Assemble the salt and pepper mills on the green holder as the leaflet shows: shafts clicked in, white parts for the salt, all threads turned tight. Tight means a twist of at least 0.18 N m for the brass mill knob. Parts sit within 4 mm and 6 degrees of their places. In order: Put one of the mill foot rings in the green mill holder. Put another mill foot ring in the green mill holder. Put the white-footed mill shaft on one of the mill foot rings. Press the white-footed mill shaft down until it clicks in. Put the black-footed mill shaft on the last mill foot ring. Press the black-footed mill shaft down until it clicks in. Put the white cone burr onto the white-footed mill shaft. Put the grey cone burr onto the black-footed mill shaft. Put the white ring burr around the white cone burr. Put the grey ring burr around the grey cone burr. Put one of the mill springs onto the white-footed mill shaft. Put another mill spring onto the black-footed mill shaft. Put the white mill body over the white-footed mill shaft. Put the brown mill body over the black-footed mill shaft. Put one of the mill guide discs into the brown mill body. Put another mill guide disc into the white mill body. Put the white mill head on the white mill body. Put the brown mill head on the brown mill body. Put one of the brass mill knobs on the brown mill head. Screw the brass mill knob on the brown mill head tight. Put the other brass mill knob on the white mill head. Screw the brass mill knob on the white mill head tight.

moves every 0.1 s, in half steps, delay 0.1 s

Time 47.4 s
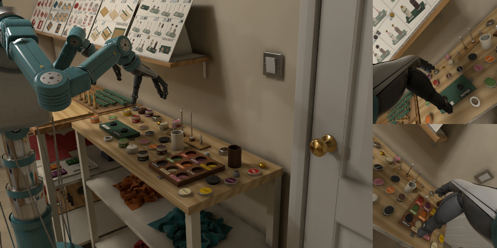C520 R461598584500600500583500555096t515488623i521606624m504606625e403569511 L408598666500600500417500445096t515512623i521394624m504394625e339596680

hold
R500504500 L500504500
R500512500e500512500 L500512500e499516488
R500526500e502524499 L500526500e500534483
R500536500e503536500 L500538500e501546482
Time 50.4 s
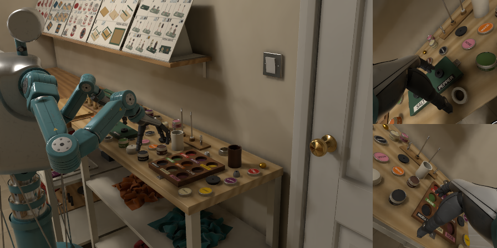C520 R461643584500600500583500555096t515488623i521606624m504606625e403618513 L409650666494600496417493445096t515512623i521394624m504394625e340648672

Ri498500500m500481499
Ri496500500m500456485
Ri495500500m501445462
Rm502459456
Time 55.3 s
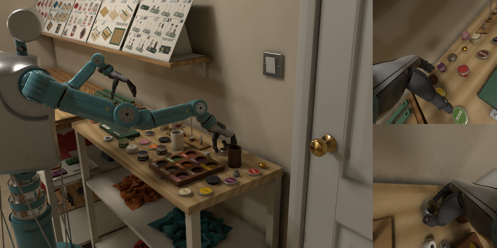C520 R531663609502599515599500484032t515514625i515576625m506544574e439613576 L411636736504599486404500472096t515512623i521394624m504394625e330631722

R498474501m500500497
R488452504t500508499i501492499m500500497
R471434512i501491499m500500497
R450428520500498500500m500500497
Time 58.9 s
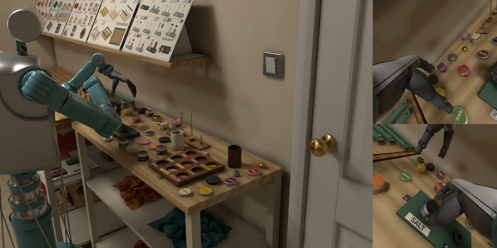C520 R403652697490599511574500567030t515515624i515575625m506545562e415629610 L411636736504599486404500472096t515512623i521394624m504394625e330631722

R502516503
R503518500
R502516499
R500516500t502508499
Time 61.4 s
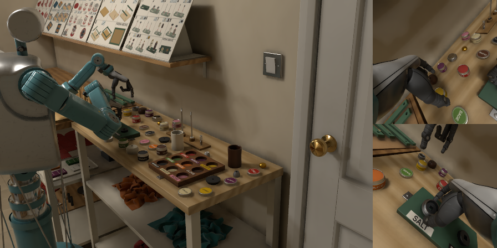C520 R404657697490599511574500567033t515513624i515578625m506545562e414631608 L411636736504599486404500472053t515500624i516407625m506457575e330631722

R526448481498498501500t500493500i500508500m500499504 Lt500482500i500518500m500500497
R544450469498496501500t500495500m500498507e540478477 Lt500499500i499500500m500499500
R564458452500492500500t500497500m500499508e551480454 Lm500500501
R577464439500490500500i500502500m500500507e552484436
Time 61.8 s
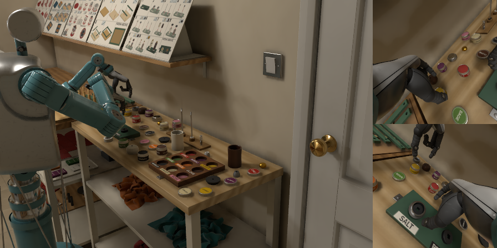C520 R410647692490599511573500569042t515507624i515585625m506543567e419627607 L411636736504599486404500472040t515491625i515416626m506456573e330631722

R582470433500490500500m500500505e548486424
R584476429500488500500e544486419 L500498500
R582480426500488500500m500500502e539486413 L504482499502500496500
R582482423500486500500 L510468497503500490500
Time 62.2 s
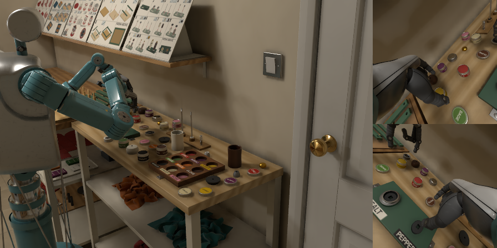C520 R428641678489599510567500575043t515507624i515586625m506543573e430624591 L411636736504599486404500472048t516496625i515410625m506457574e330631722

R581484421500486500500 L520470493503498488500
R581486421498486501500 L532488489503498488500
R580486424498486501500 L551510484505498484500
R580484424500486500500 L564530479506496481500
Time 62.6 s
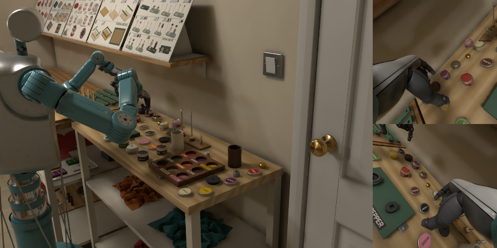C520 R445637661488599509559500581043t515507624i515586625m506543574e436621572 L417631735513598488405509471048t516496625i515410625m506457574e332630722

R582482426500486500500 L575546476504498485500
R585480426500486500500 L581554474
R587476432500486500500 L588558474499500506500
R590472437499488498500 L591556474495502516500e570458487
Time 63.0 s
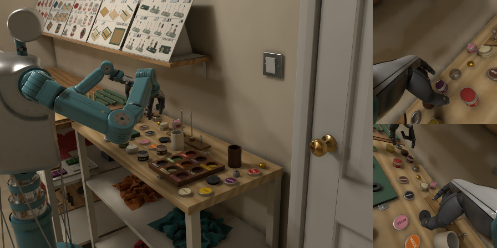C520 R462633646487599508550500587043t515507624i515586625m506543574e438615558 L434641730521597490406517470048t516496625i515410625m506457574e338633715

R594466449499488498500 L588548476494504522500e574432502
R595460463500490500500 L578540484496502521500e576426495
R590456482500492500500 L562530489498502514500
R580456500499492498500 L543522490498500507500
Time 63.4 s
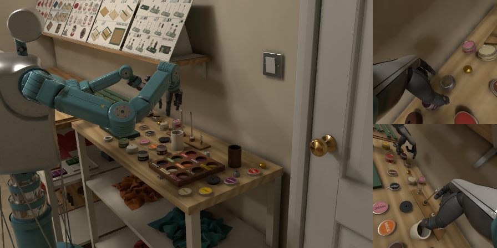C520 R482625636486599507543500590043t515507624i515586625m506543574e440608556 L450651725506599486404502472048t516496625i515410625m506457574e353622713

R563462510 L522512496
R544472512 L507504500500500500500
R522486506
R507496502
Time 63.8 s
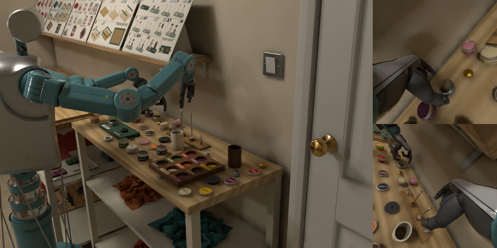C520 R494618638486599506540500592043t515507624i515586625m506543574e444599567 L455653724504599486404500472048t516497625i515410625m506457574e360616710

hold
hold
hold
L500522497t499496500i500504500
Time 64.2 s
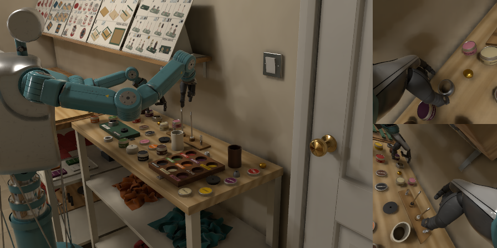C520 R494618638487599506540500592043t515507624i515586625m506543574e445599568 L455653724504599486404500472048t516497625i515410625m506457574e360616710

L501544494
L500548493t500496500i500504500
L501534494t500496500i500505500
L500520497t501481499i501519499m500500497
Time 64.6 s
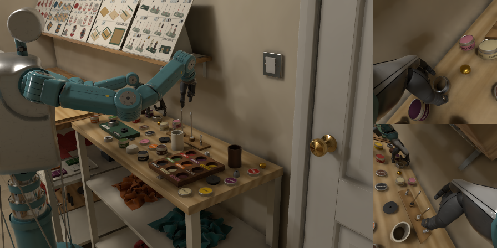C520 R494618638487599506540500592043t515507624i515586625m506543574e445599568 L455661723504599486404500472042t515493625i515414625m506457574e359618708

Lt500498500i500503500m500499500
Lt500503500i500495500m500500501
L500500500t500507500i500491500
Lt500504500i500495500
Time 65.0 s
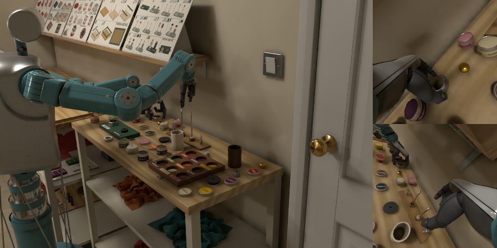C520 R494618638487599506540500592043t515507624i515586625m506543574e445599568 L455663723504599486404500472037t515489625i515418626m506456574e359619708

Lt500496500i500504500
L500502500i500504500
Li500504500
Lt500496500i500505500
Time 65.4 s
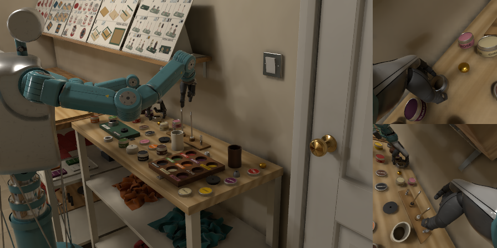C520 R494618638487599506540500592043t515507624i515586625m506543574e445599568 L455663723504599486404500472035t515487625i515418626m506457575e359619708

Li500505500
Lt500497500i500505500
Lt500499500i500502500
Lt501495499i501505499m500500498
L500490500t501493499i501508499m500500497
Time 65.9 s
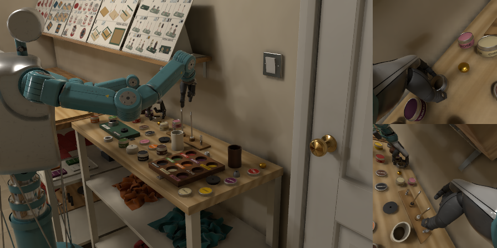C520 R494618638487599506540500592043t515507624i515586625m506543574e445599568 L455663723504599486404500472031t515486625i515422626m506457575e359619708

L499472498i501507499m500500497
L492454493t500491499i500508499m500500497
L485444484500500497500m500500497
L472448466501500494500m500500497
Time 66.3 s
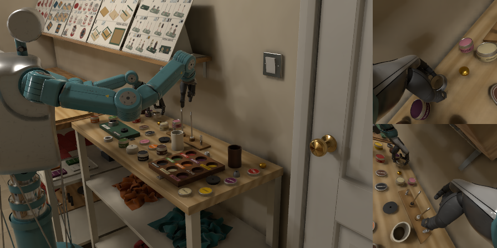C520 R494618638487599506540500592043t515507624i515586625m506543574e445599568 L454656722505599486404500472030t515485624i515423625m506457571e359619709

L458458451501498494500m500500497e458534517
L447474433e449528529
L442488416502500499500m500500497e452526526
L440500405e460534507
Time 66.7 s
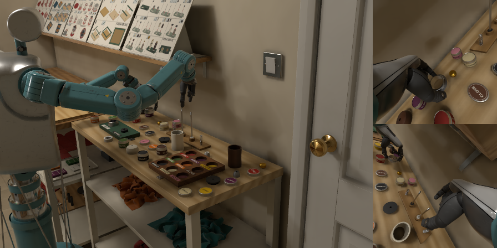C520 R494618638487599506540500592043t515507624i515586625m506543574e445598568 L445648710508599487404504471030t515485624i515423625m506457567e350625712

L442504403497502502500m500500497
L442504403
L440506405498500507500
L444506409m500499499
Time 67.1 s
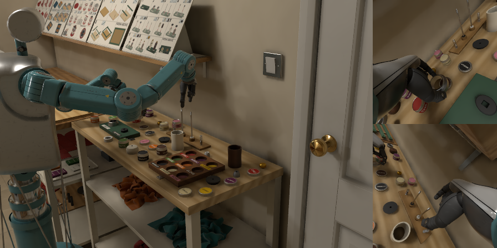C520 R494618638487599506540500592043t515507624i515586625m506543574e445599568 L432649690508599487404504471030t515485624i515423625m506457564e343633712

L450508420499502506500e490512490
L456512438498502504500e490504503
L466516458e488506501
L479514473e492508496
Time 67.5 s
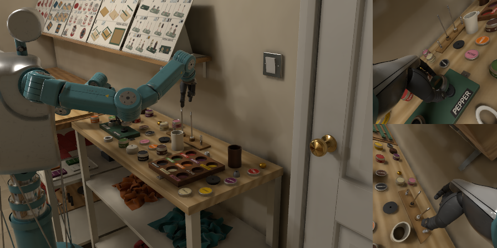C520 R494618638487599506540500592043t515507624i515586625m506543574e445598568 L422651675505599486404501472030t515485624i515423625m506456563e341636709

L492506489
L498502497
R500500500
hold
hold
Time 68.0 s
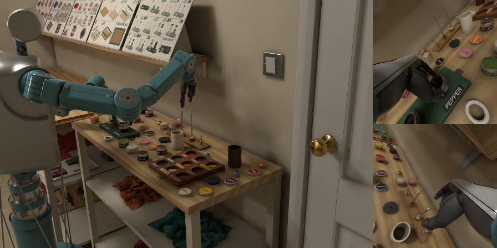C520 R494618638487599506540500592043t515507624i515586625m506543574e445599568 L420652672504599486404500472030t515485624i515423625m506456563e339637708

L500508500
L500516500
L500518500
L500514500
L500514500
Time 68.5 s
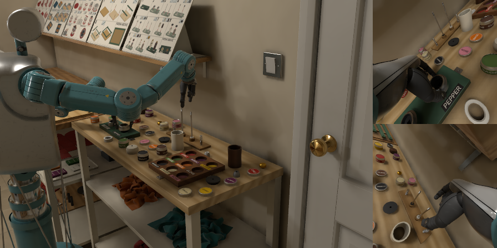C520 R494618638487599506540500592043t515507624i515586625m506543574e445599568 L420655672504599486404500472030t515485624i515423625m506456563e338638708

L498516501
hold
L500504500
hold
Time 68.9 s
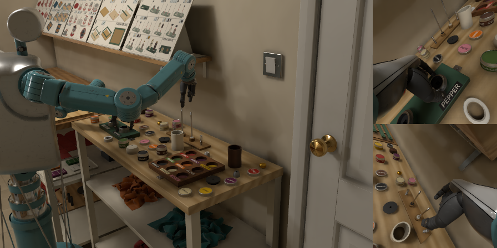C520 R494618638487599506540500592043t515507624i515586625m506543574e445599568 L420658672504599486404500472030t515485624i515423625m506456563e337639708

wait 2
Rt500506500i500495500 Lt500496500i500504500
Rt500511500i500489500 L500498500t500499500i500501500
Rt500512500i500488500 Lt500501500i500499500
Rt500510500i500488500 L501494502t500502500i500498500
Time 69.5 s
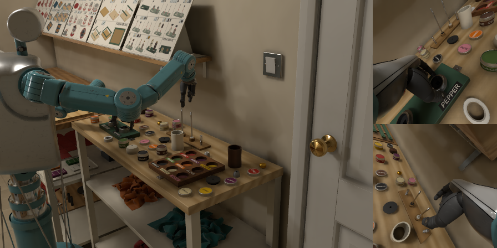C520 R494618638487599506540500592035t515512624i515581625m506543574e445599568 L420658672504599486404500472031t515485624i514422625m506456563e337639708

Rt500509500i500494500 L499476506t500502500i500498500
Rt500508500i500494500 L498458511t500503500i500497500
Rt501500500i500496500 L498454527t500506500i500493500m500501504
Rt501504499i501490498m500500497 L495460546i501494500m500501507
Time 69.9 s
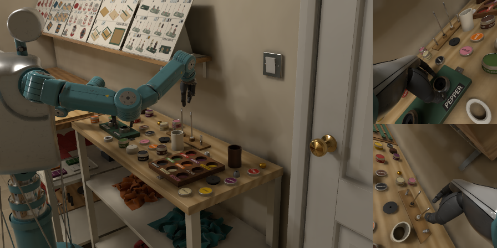C520 R494618638487599506540500592018t515524624i515570626m506543574e445599568 L420653674504599485404500472035t515487624i514420625m506456563e338638709

Rt500502500i500499500m500501500 L494472575498498501500m500501507
Rt500503500i500497500m500501500 L492484596494494499500m500500506
Rt499500501i499503501m500500502 L492494609493490498500m500500504
L491500614490488497500
